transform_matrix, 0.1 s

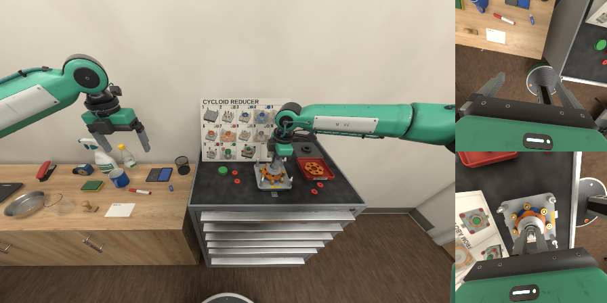R 569 -194 102, 0 1 -100, -100 1 0, 19. L 510 305 237, 0 0 -100, 0 -100 0, 110. Base. Camera 141 0 531, 76 -1 -65, -1 -100 0
right matrix: -0.009 -1.000 0.000 0.569 -1.000 0.009 0.007 -0.194 -0.007 0.000 -1.000 0.102; gripper: 0.019
left matrix: 1.000 0.000 -0.003 0.510 0.000 -1.000 -0.001 0.305 -0.003 0.001 -1.000 0.237; gripper: 0.110
base: 0.000 0.000 0.000

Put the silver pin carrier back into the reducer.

right matrix: -0.009 -1.000 -0.001 0.569 -1.000 0.009 0.007 -0.195 -0.007 0.001 -1.000 0.096; gripper: 0.009
left matrix: 1.000 0.000 -0.001 0.510 0.000 -1.000 0.000 0.305 -0.001 0.000 -1.000 0.237
